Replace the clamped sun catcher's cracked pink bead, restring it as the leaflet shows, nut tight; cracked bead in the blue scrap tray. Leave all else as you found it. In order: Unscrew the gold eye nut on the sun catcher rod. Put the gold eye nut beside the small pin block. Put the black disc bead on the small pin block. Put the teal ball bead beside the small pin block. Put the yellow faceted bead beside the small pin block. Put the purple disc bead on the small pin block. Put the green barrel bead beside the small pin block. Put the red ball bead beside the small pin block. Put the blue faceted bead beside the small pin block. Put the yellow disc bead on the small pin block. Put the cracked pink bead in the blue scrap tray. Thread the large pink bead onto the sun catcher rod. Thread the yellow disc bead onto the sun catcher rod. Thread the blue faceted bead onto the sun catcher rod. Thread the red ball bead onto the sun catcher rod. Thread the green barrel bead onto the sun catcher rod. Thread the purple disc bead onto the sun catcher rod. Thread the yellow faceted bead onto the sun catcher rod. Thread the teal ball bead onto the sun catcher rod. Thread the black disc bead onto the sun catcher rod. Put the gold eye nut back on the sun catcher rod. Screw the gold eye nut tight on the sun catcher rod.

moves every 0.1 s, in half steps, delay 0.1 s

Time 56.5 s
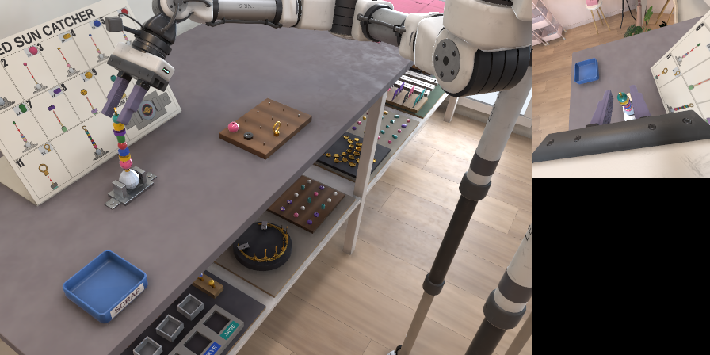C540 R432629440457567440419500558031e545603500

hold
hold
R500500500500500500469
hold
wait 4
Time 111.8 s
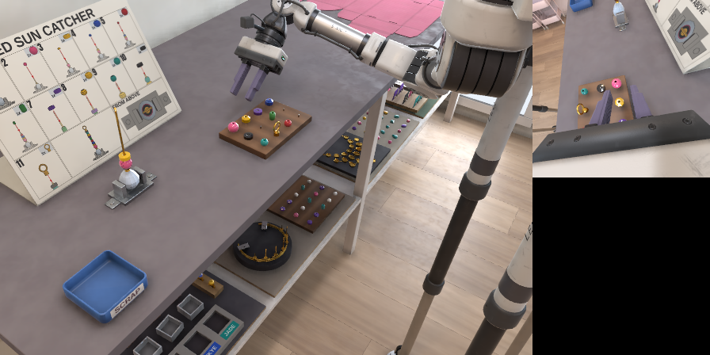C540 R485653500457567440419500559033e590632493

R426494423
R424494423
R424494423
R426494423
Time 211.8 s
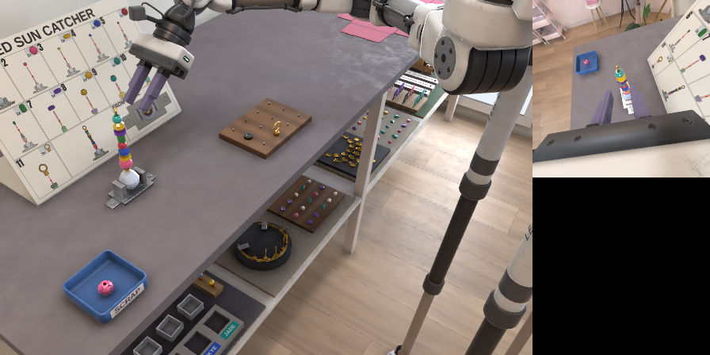C540 R442629452456567440419500559030e557595505

R577538548501500498503
R578542544
R580542545500498500500
R579542547
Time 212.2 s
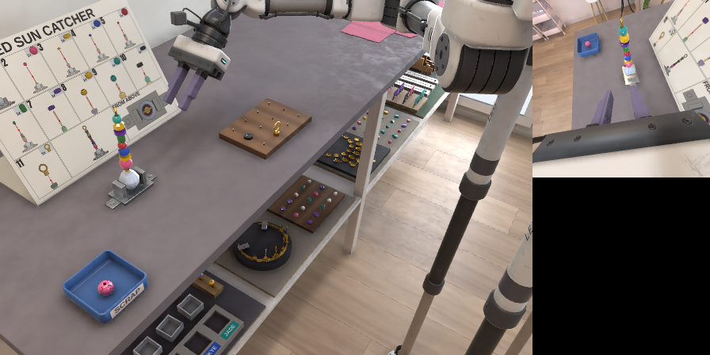C540 R458636463456567440419500559030e574601507

R578542546
R578542546
R578544546
R571546542
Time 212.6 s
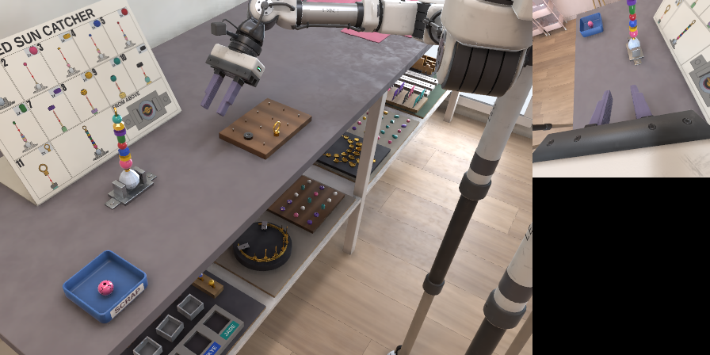C540 R476645473456567440419500558033e592607504

R562548537
R544548527
R529544516
R516532509
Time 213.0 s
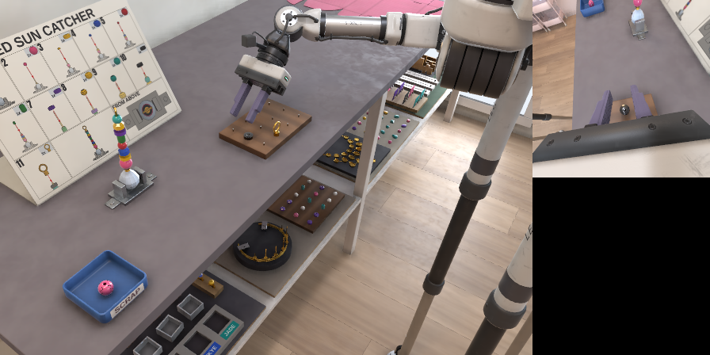C540 R489656482456567440419500558033e604612500

R509520505
R503510503
hold
hold
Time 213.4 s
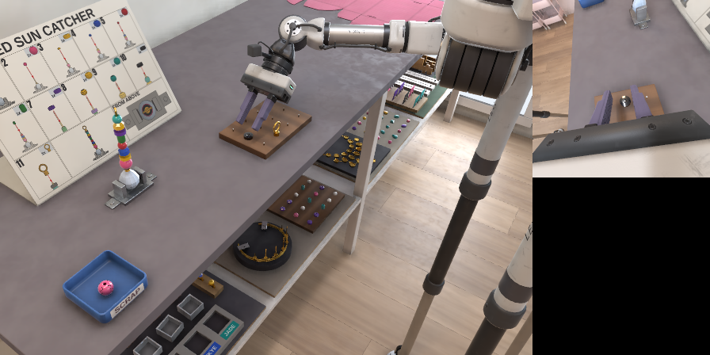C540 R491661483457567440419500558033e605614498

hold
hold
R500508500
R499518502
R499526502
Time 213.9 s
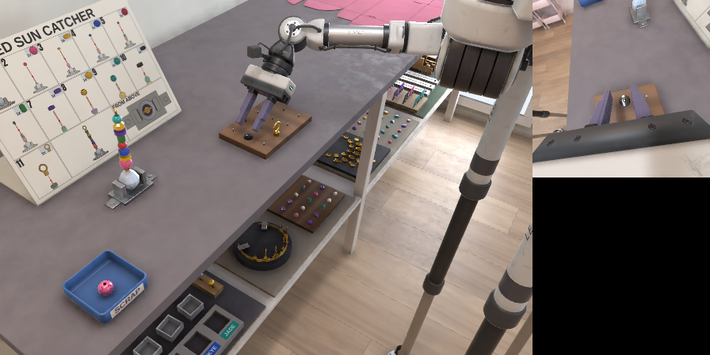C540 R491662483457567440419500558033e605615498

R500528500
R500522500
R500514500
R500508500
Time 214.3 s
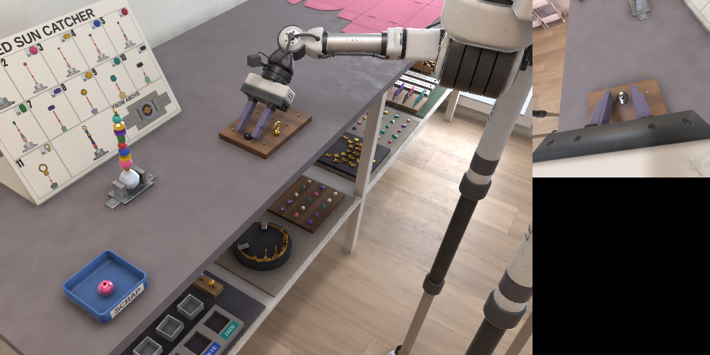C540 R491667483457567440419500558033e604617498

hold
hold
R500500500500500500467
hold
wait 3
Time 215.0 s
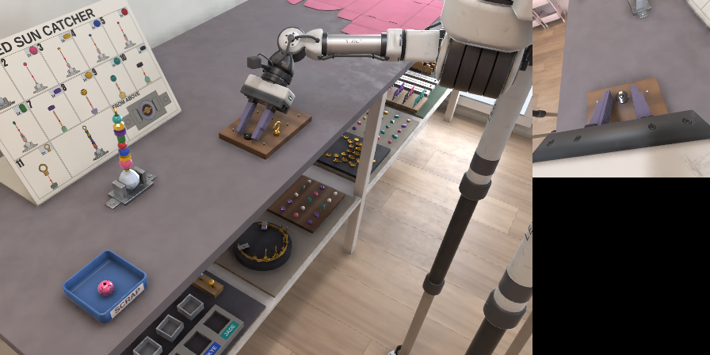C540 R491668483457567440419500558033e604618497

hold
hold
hold
R500486500
R498468499
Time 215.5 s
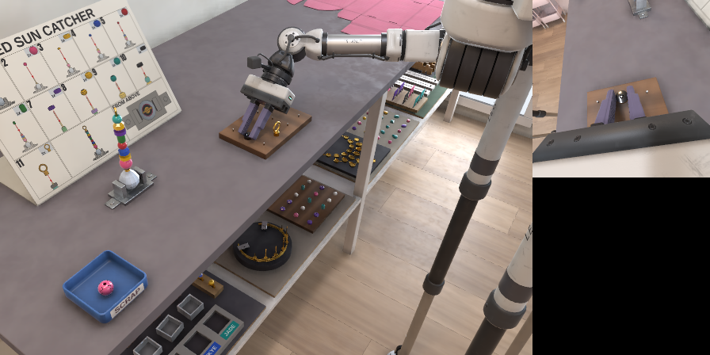C540 R491668483457567440419500558021e604618497

R493442496
R483422488
R464418474
R445424461
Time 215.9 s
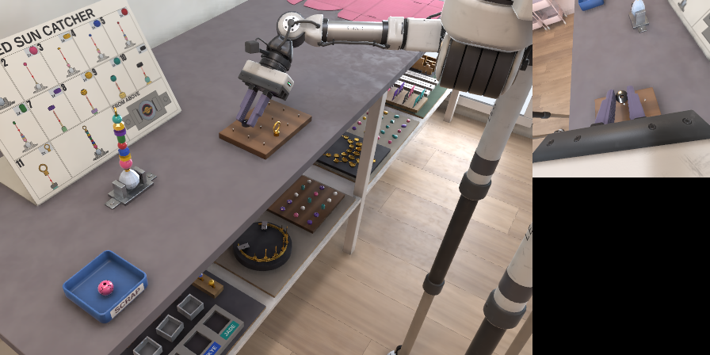C540 R489656482457567440419500558021e604612500

R435432454
R432436451
R430438450
R430438450
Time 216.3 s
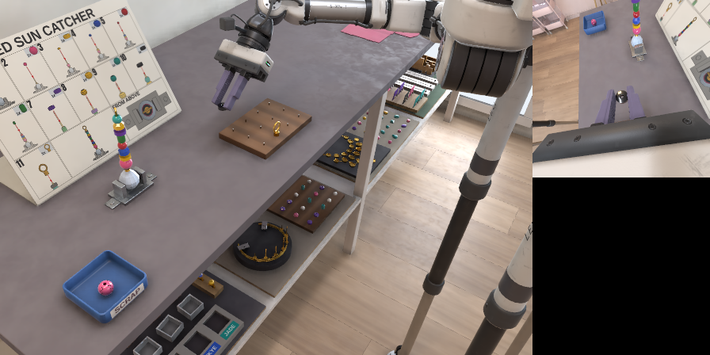C540 R476641472457567440419500558021e592604505

R429438452
R429438452
R430440450
R428442449
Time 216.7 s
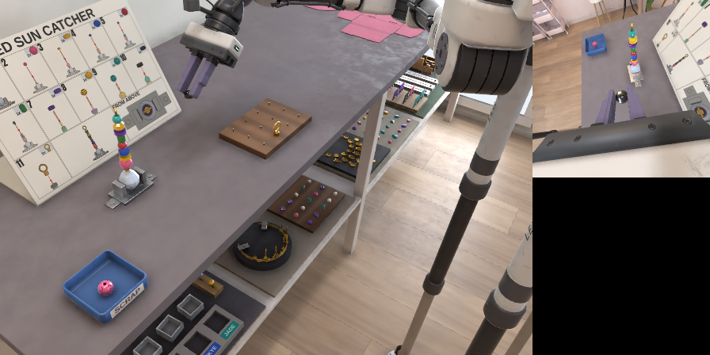C540 R461627461457567440419500558021e576596508

R425448446
R423460446
R426476449
R435492454
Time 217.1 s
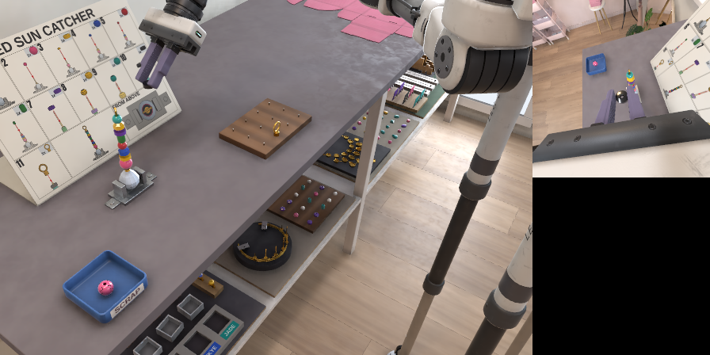C540 R444616449457567439419500558021e557588506

R450510465
R468524477
R483526488
R493520496e494498498
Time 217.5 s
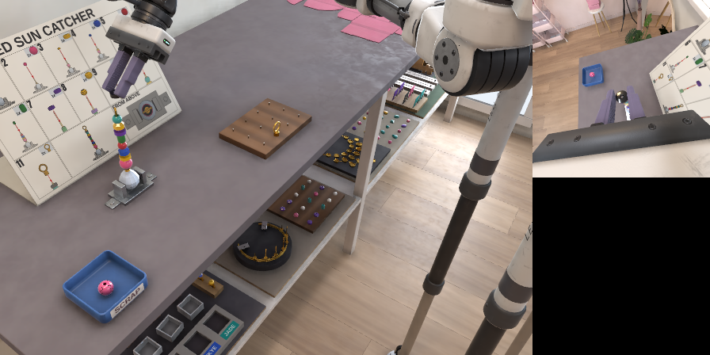C540 R433617441457567439419500558021e545588502

R501512498e500498500
hold
hold
hold
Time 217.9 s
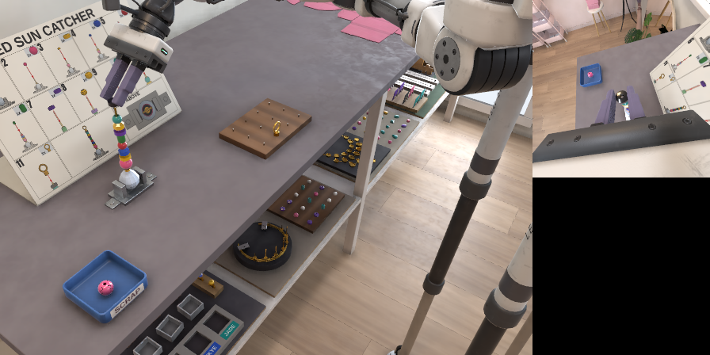C540 R433620440457567440419500558021e545588502

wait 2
R499502502
R499506502
R499510502
R500510500
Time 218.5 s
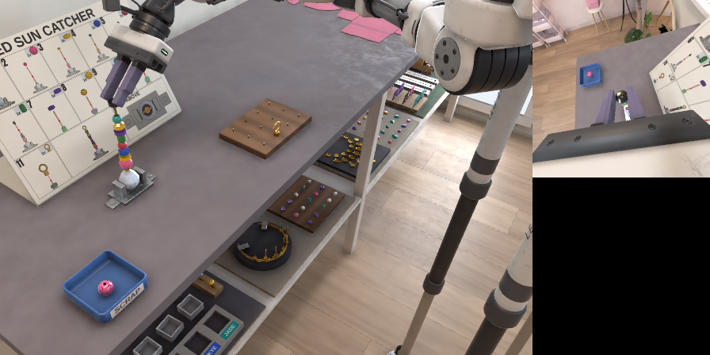C540 R433621441457567439419500558021e545588502

R500510500
R500510500
R500510500
R500510500
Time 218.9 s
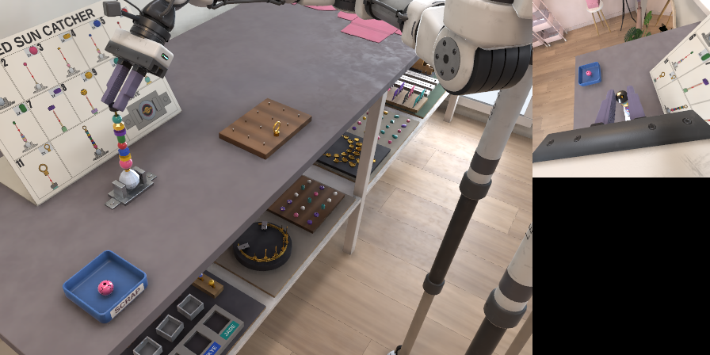C540 R432623441457567439419500558021e545590502

R500510500
R500512500
R500508500
hold
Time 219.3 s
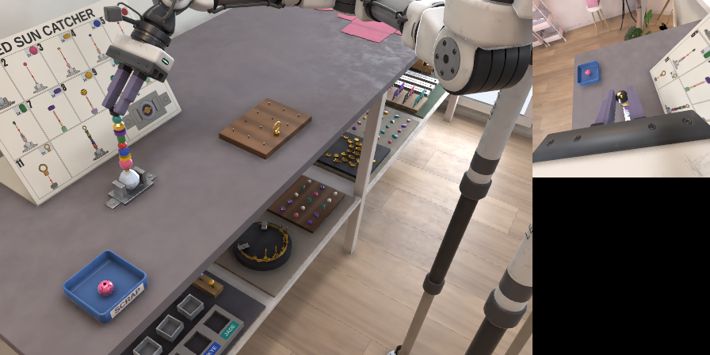C540 R432625441457567439419500558021e545591502

hold
R500500500500500500513
hold
hold
hold
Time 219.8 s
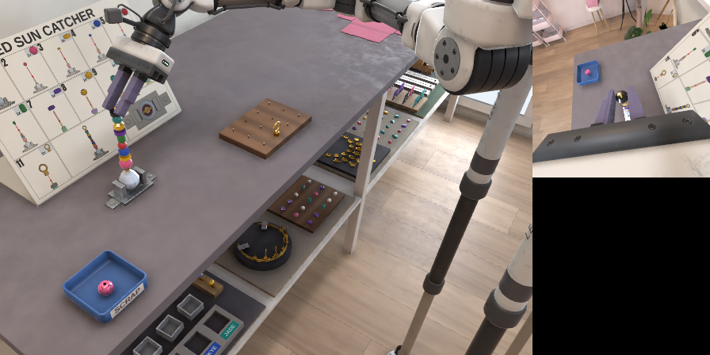C540 R432625441457567439419500558028e545591502

hold
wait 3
R507498511
R518494523
R533488540
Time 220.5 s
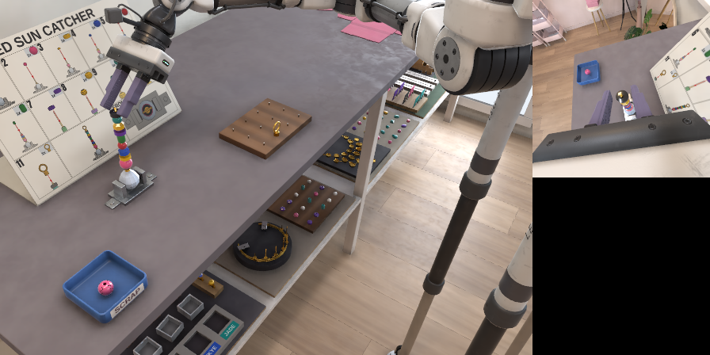C540 R433625441457567440419500558034e546591502

R549486556503500499500
R569500560511500491500
R580518558519500485497
R586532551525500483497
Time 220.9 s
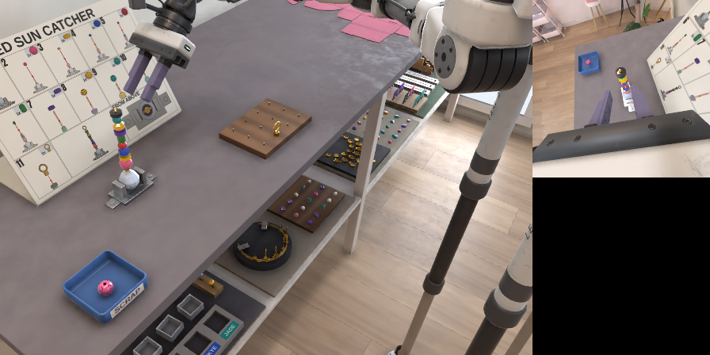C540 R443624452458570442419500559034e557589506

R591538549526500479500
R591538549526500479500
R591536549526498479500
R592536547526498479500
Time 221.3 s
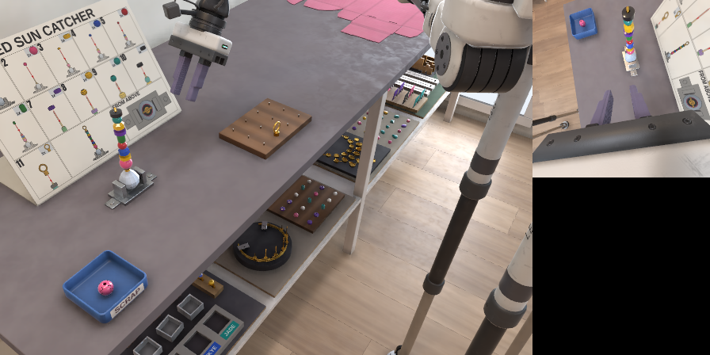C540 R463631464468585457419500559031e570580508

R592536547528500480500
R592536547528500480500
R591536549526500479496
R590534548525500481500
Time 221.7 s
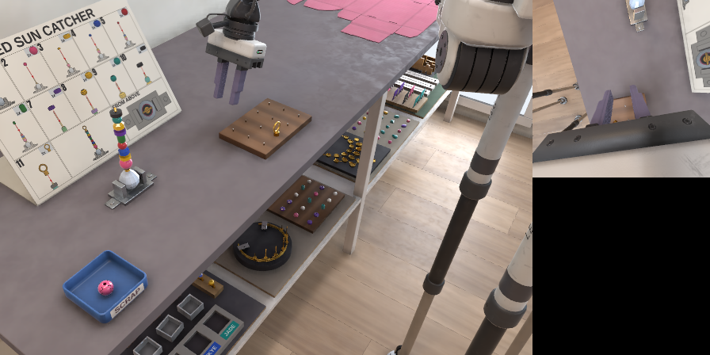C540 R483639474482595476419500559031e582571508

R590534546525498481500
R579540541525498481500
R563546533522500484500
R539550521512500489500
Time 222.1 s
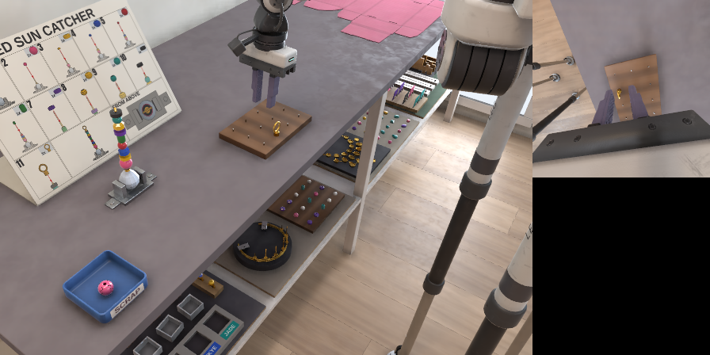C540 R502647484496600494419500558027e590564506

R522548511
R510536503
R504522501
R500510500
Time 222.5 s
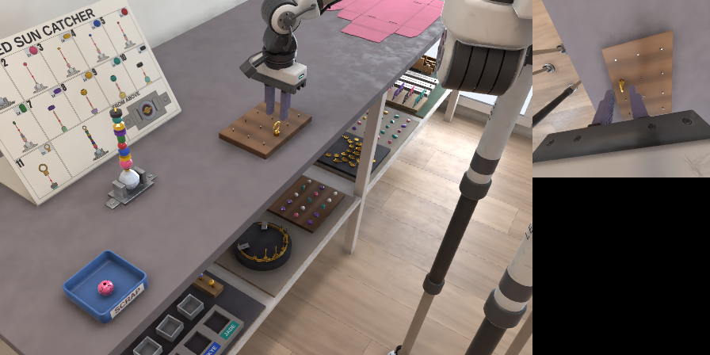C540 R508657488500600500419501558027e591566506

hold
hold
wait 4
R500510500
R500522500
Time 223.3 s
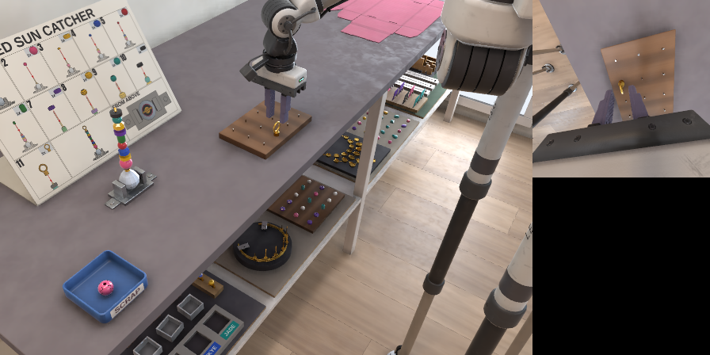C540 R508658488500600500419500558027e590567506

R500530500
R500530500
R501526498
R499518497
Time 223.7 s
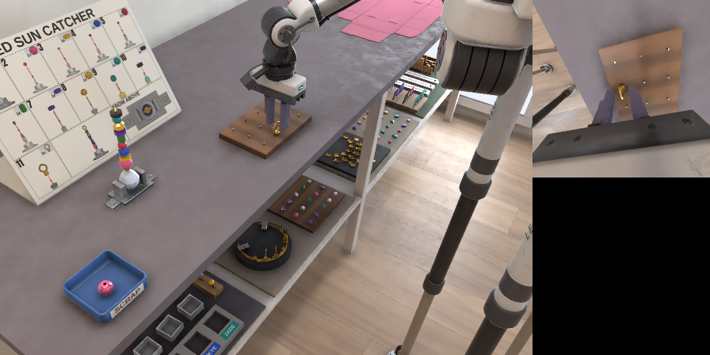C540 R508664488500600500419501558027e589570507

R500508500
hold
R500500500500500500473
R500500500
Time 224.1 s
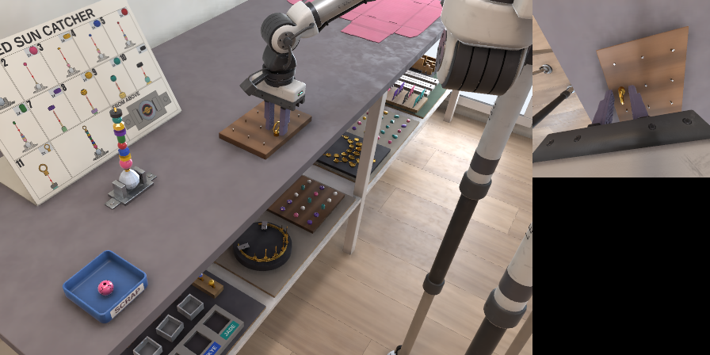C540 R508667488500600500419500558027e589571507

hold
hold
hold
hold
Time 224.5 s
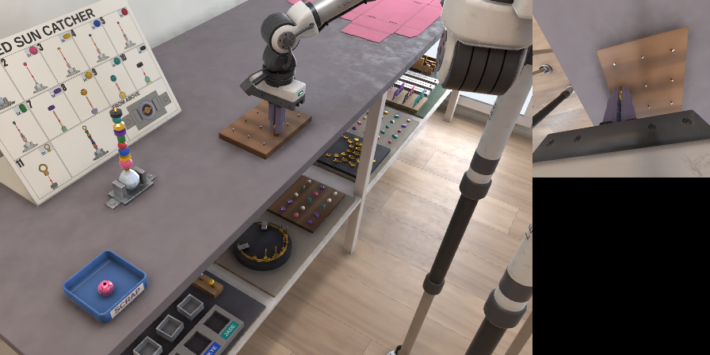C540 R508667488500600500419500558004e589571507

hold
hold
R500484500
R500466500
R494442498
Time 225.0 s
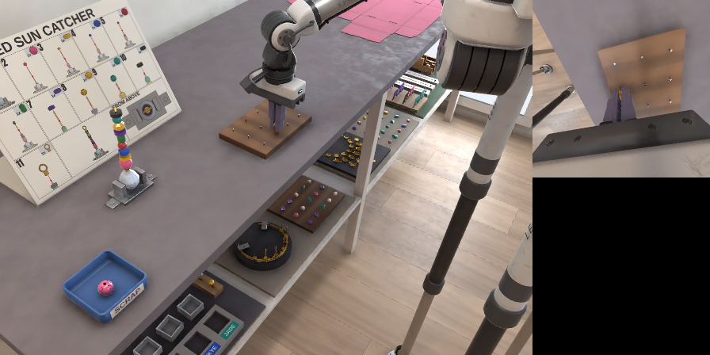C540 R508664488500600500419500558004e589571507

R486424491500498500500
R472428483500486500500
R456442473500472500500
R443454467500464500500
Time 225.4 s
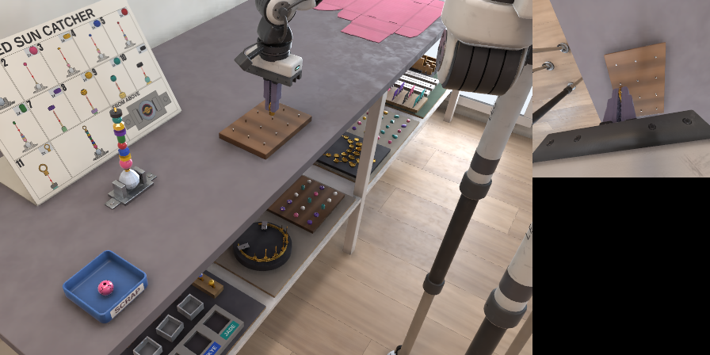C540 R504650485500600500415500552004e588562506

R436458464500462500500
R435460462500462500500
R435460460500462500500
R435460460500462500500
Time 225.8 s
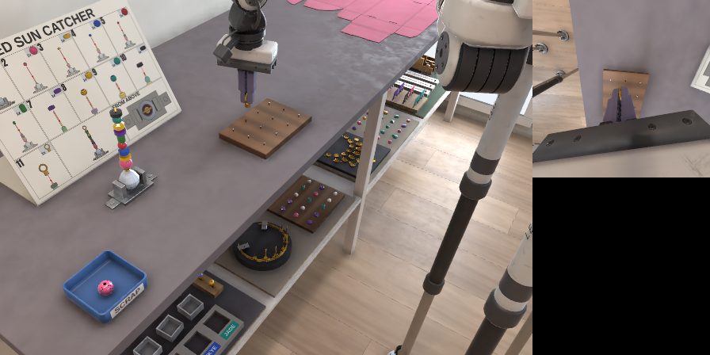C540 R490640476500600500403500525004e575560505

R435460462499464502500
R435460462499464502500
R435460462500462500500
R435460462500462500500
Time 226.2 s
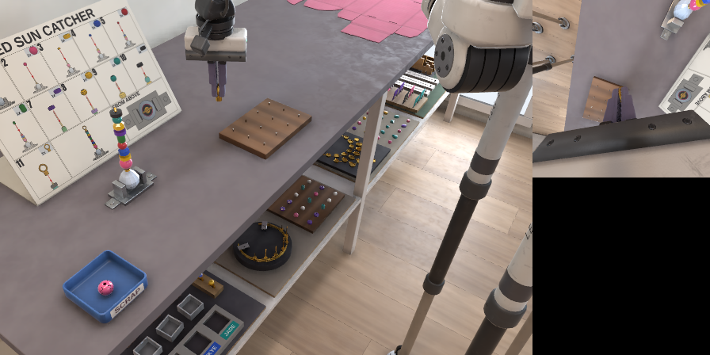C540 R476631468500600500400500497004e560558503

R433460459500464500500
R435460460500464500500
R435460462500462500500
R435460462499462502500
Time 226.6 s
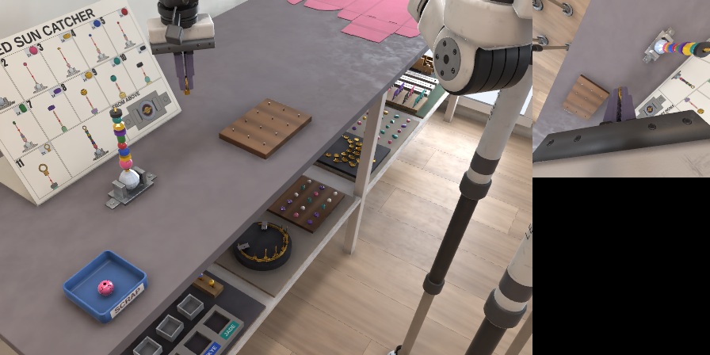C540 R461622459501600500405501469004e545557498

R437464461499464502500
R442474464500468500500
R447484468502472501500
R449492471502478501500
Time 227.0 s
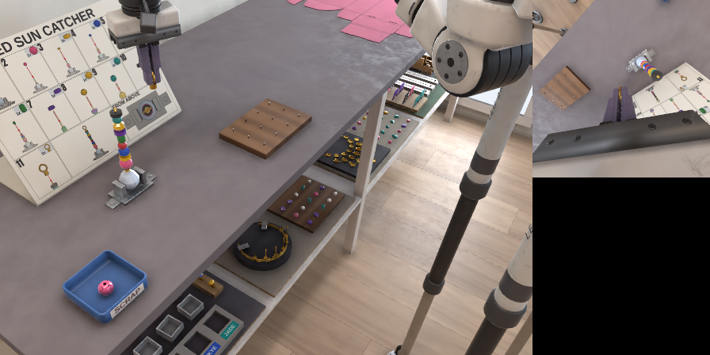C540 R448615451501600500416501446004e531557491

R449496471499482502500
R453502470499484502500
R456506473500486500500
R466506481500490500500
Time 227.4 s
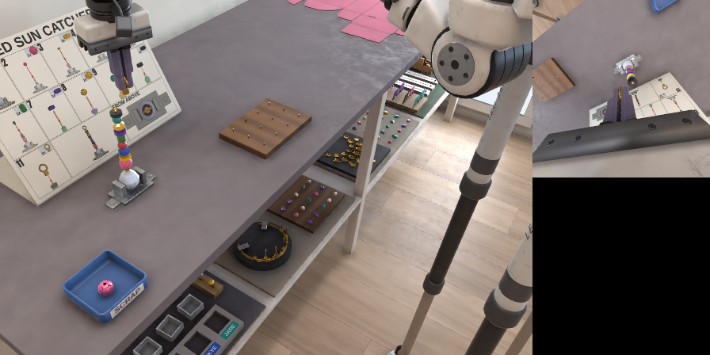C540 R438615444500600500425500434004e521559484

R477504486500494500500
R489502494499496502500
hold
hold
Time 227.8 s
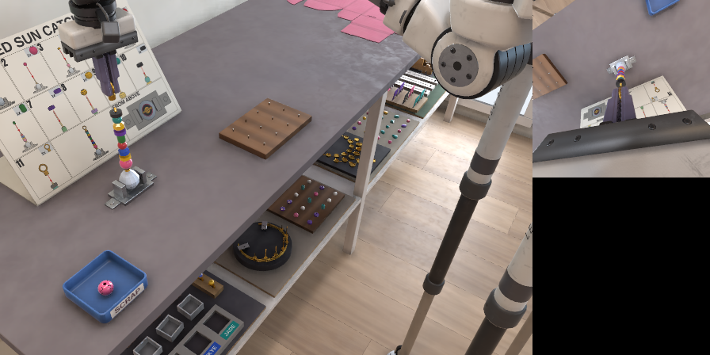C540 R433616442500600500428500431004e516560480

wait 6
R500502500
R500506500
R500508500
R500510500
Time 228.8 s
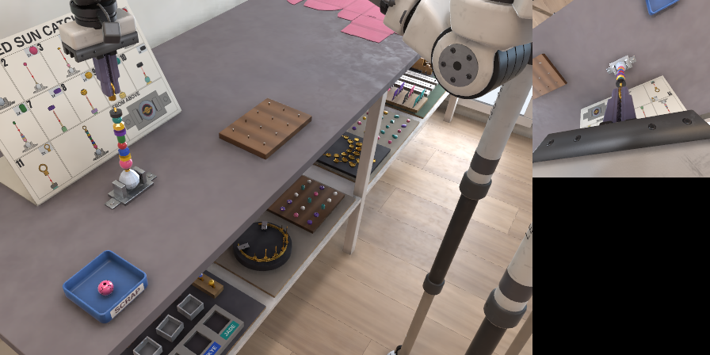C540 R433616442500600500428500431004e516560480

R500510500
R502510501
R502510501
R500510500
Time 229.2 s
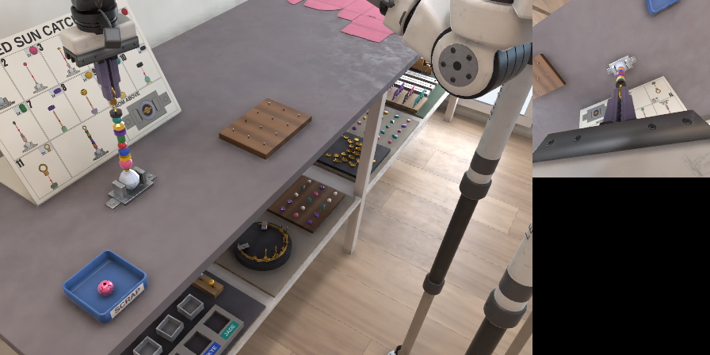C540 R433618442500600500428500431004e516561480

R500508500
R500508500
R500510500
R500510500
